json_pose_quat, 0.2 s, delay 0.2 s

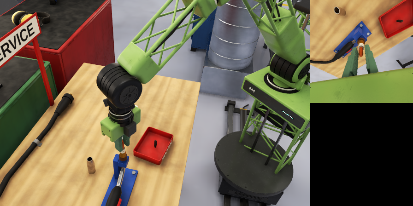R 942 31 170, 0 0 -100, -97 -26 0, 19. Camera 1187 523 841, -44 -61 -66, -83 56 4
{"arm": {"position": [0.942, 0.031, 0.170], "rotation": [0.001, 0.794, -0.608, 0.001], "gripper": 0.019}}

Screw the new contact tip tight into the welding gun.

{"arm": {"position": [0.942, 0.030, 0.170], "rotation": [0.001, 0.908, -0.420, 0.001], "gripper": 0.000}}
